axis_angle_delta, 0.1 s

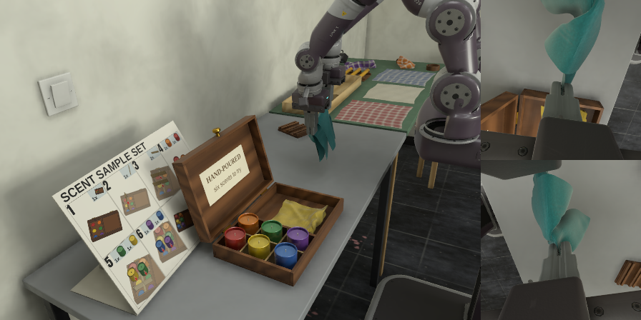R 419 58 231, 1 2 -100, 100 1 1, 3. L 418 177 195, 0 -16 -99, -100 0 0, 2. Base. Camera 14 1201 650, 49 -75 -45, -85 -52 -6

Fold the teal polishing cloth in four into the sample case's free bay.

right position: -2.0 -0.1 1.6; rotation: -0.37 0.93 -0.06 0.3; gripper: 0.1
left position: -1.8 -1.4 -0.9; rotation: -1.00 0.02 0.00 7.4; gripper: 0.1
base: 0.0 0.0 0.0
